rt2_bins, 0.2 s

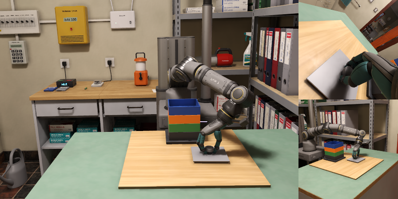R 585 78 32, 0 0 -100, -1 -100 0, 18, tips 14 25 104, 18 55 105, 4 55 105. Base. Camera 1548 -87 467, -97 -4 -25, -4 100 -3

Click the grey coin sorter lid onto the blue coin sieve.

0 128 128 128 128 128 128 244 128 128 128 128 128 128 128 128 128 128 128 128
